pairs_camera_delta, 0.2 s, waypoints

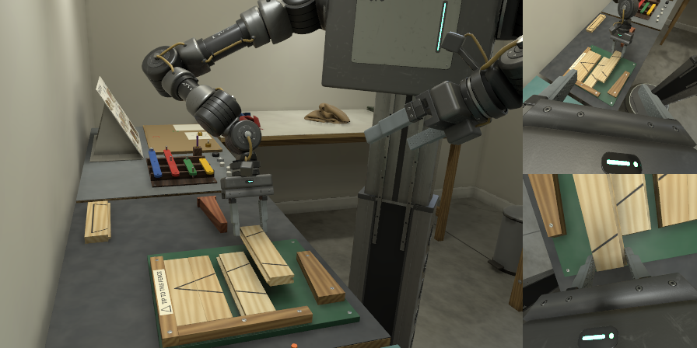R -25 125 1007, 8 100 -4, -95 7 -29, 52. L 206 -55 682, -64 36 68, 74 4 67, 110. Base. Camera 1361, 4 -95 -32

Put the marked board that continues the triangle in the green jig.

R: position x=+10 y=+6 z=-11 rotation rx=-0.2 ry=+0.0 rz=+0.0 grip=-10 | L: position x=+0 y=-1 z=+0 | base forward=+0 left=+0 turn_left=+0.0
